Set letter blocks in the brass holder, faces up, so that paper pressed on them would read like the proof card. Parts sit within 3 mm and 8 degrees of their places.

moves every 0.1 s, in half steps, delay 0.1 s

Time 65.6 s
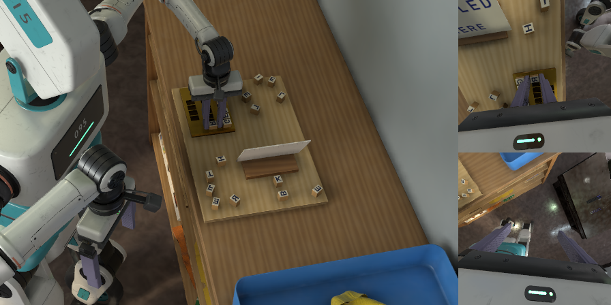C551 R464801427500600500463500407128e412747375 L512868568500600500403500477026e467790627

L500478500
L500472494500498500500
L501480481500492500500
L502486460500482500500
L504488435500470500500
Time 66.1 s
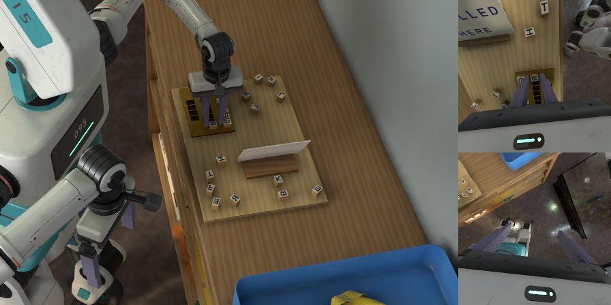C551 R464801427500600500463500407128e412747375 L512863565500600500404500472029e471788626

L505488412500456500500
L506490393500444500500e606454436
L508494383498438500500e609448417
L507496381498434500500
L508502383498432500500
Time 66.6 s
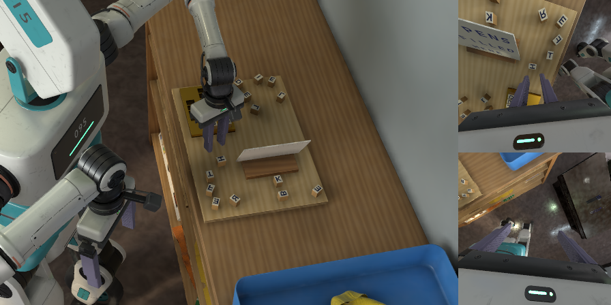C551 R464801427500600500463500407128e412747375 L514860538500600501428500431029e499776606

L508506383498434500500
L507510395498440499500
L505510412498450499500
L504508435498464500500e527494435
L504506460498476500500
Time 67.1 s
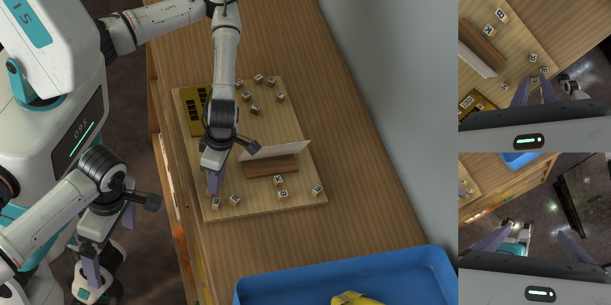C551 R464801427500600500463500407128e412747375 L515862510500600500474500403029e514773580

L503506479498488499500
L500506492
L502506500
L502504501500500500500
L500500502
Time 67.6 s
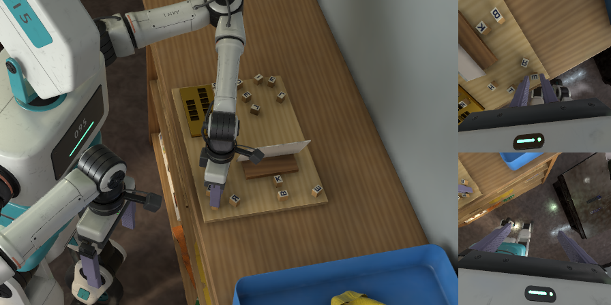C551 R464801427500600500463500407128e412747375 L516864506500600500482500402029e515774577

hold
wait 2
L500508500
L500516500
L498522500
L498522499500500500483
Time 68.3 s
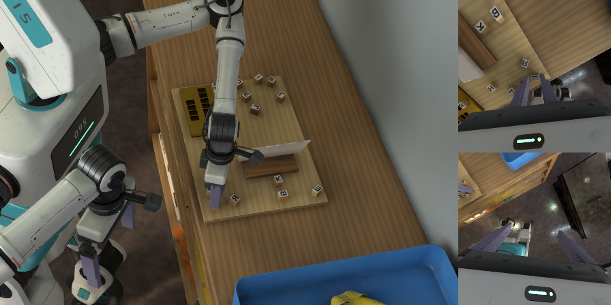C551 R464801427500600500463500407128e412747375 L516866506500600500482500402029e515775577

L500516498
L500508500500500500471
hold
hold
hold
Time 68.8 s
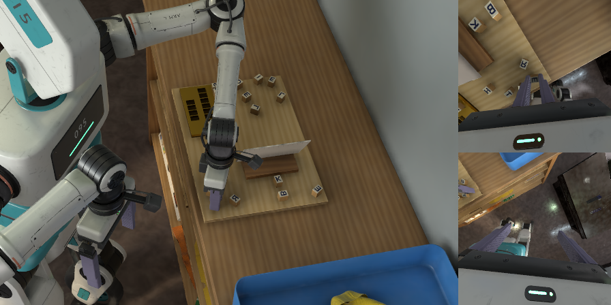C551 R464801427500600500463500407128e412747375 L515869506500600500482500402021e516776576

L500498500
L500486500
L500470502
L500458515500506500500
L499454529500514500500
L496464557500524500500
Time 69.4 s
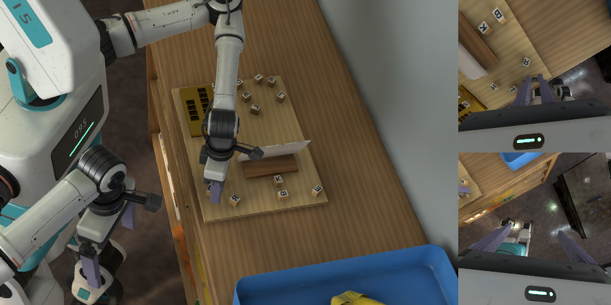C551 R464801427500600500463500407128e412747375 L515860509500600499477500403021e513773582

L494480584502536500500
L492490607502548500500e441508601
L491492622502558501500e422520615
L492496624500564502500e406530610
L490500626502568501500
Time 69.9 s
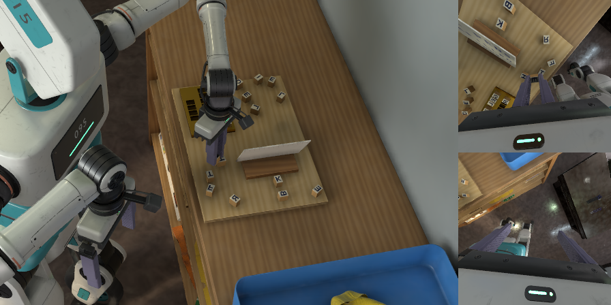C551 R464801427500600500463500407128e412748375 L514857538500600499435499424021e494777610

L490504626502566500500
L491510622502562500500
L493512605502554500500
L495510586504544501500
L498508558504530501500
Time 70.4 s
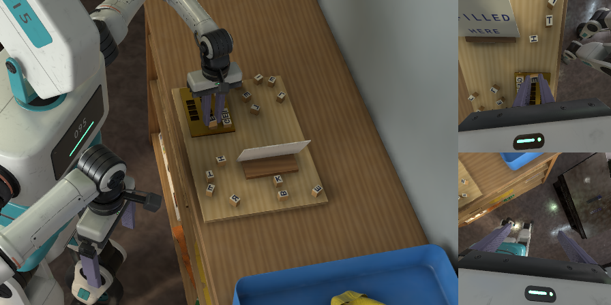C551 R464801427500600500463500407128e412748375 L511859568500600499405500469021e465791628

L499508535502518500500
L500506516
L501506506
hold
hold
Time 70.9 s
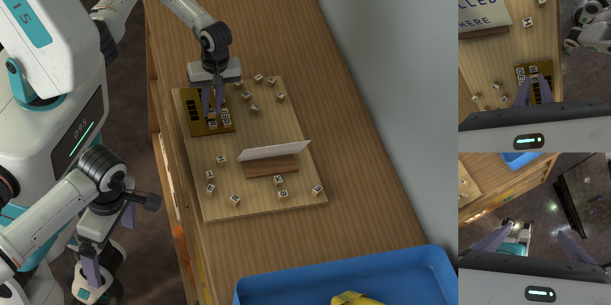C551 R464801427500600500463500407128e412748375 L511861573500600500403500477021e461792629

hold
L500510500
L500522498
L500522498
L500518500
L502514500
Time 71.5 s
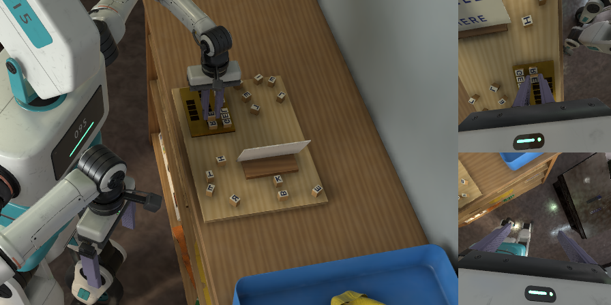C551 R464801427500600500463500407128e412747375 L511865572500600500403500477021e461792628

L500512500
L500512500
L500516500
L500518500
hold
